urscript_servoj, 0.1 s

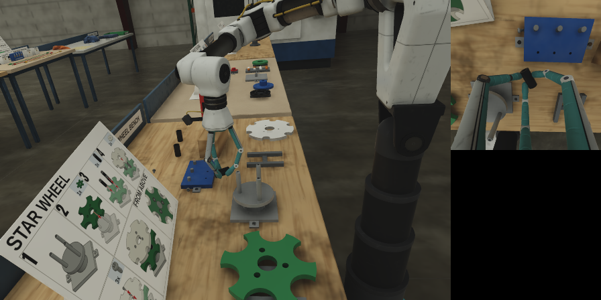R joints 77 35 -97 102 -105 78 3, 440 -64 50, 0 0 -100, -40 -91 0, 20, tips 0 -15 198, 18 10 200, -12 5 198. Torso joints 477. Base. Camera 265 684 515, 19 -87 -45, -98 -16 -9
servoj([1.3359, 0.6129, -1.6920, 1.7781, -1.8257, 1.3613, 0.0492])
rq_move(226)
set_thumb([0.000, -0.015, 0.198])
set_index([0.018, 0.010, 0.200])
set_middle([-0.012, 0.005, 0.198])
set_torso([0.477])
set_base([0.000, 0.000, 0.0000])

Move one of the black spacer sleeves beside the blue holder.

servoj([1.3252, 0.6801, -1.7269, 1.8261, -1.8460, 1.3296, -0.1512])
rq_move(247)
set_thumb([0.000, -0.011, 0.197])
set_index([0.006, 0.003, 0.195])
set_middle([-0.006, 0.006, 0.196])
set_base([0.000, 0.000, -0.0001])
